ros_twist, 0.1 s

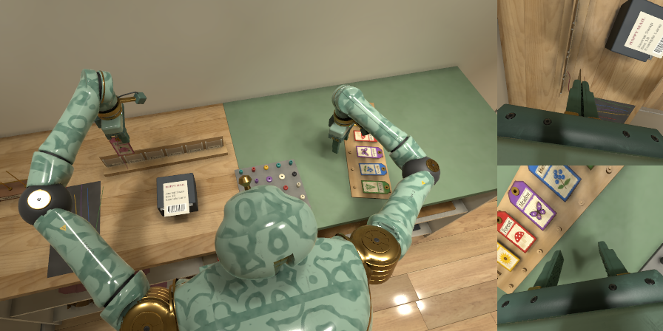R 518 -410 83, -12 -14 -98, -61 79 -4, 59. L 623 278 215, 0 0 -100, -100 4 0, 1. Base. Camera 20 85 964, 48 -15 -86, -27 -96 2

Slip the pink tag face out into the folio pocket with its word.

right_twist: {linear: {x: -0.018, y: -0.212, z: -0.039}, angular: {x: -0.40, y: 0.43, z: 1.31}}
right_gripper: {position: 0.059}
left_twist: {linear: {x: 0.000, y: 0.000, z: 0.000}, angular: {x: 0.00, y: 0.00, z: 0.00}}
left_gripper: {position: 0.000}
cmd_vel: {linear: {x: 0.000, y: 0.000}, angular: {z: 0.00}}
